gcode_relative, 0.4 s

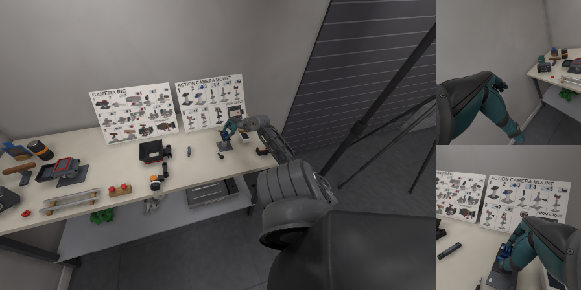R 171 -761 956, 51 5 -86, 33 -93 14, 19, tips 15 19 125, 16 60 124, 7 45 62, -10 43 56. L 631 82 1275, 13 -15 -98, -99 5 -14, 96, tips 15 12 123, 21 -106 124, 4 -106 125, -13 -107 122. Base. Head -86 46. Camera 165 -80 1570, 5 -69 -72, -100 -7 0

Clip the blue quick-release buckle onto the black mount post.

T1 G91 G1 X-3.6 Y7.4 Z-0.1 A0.0 B0.0 C0.0 S1.4
T1 M100 (thumb) 0.1 -0.9 0.3
T1 M100 (index) 1.1 -1.0 -1.5
